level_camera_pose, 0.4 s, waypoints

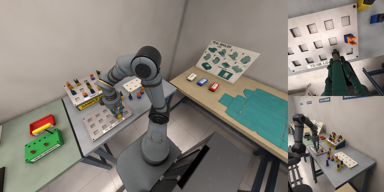R -184 601 350, -1 100 0, 34 0 94, 30. Base. Camera 653, 0 75 66, 100 0 0
R454650337499600500534500594030 B500500500

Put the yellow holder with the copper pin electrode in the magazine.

R454652338499600501534500594021
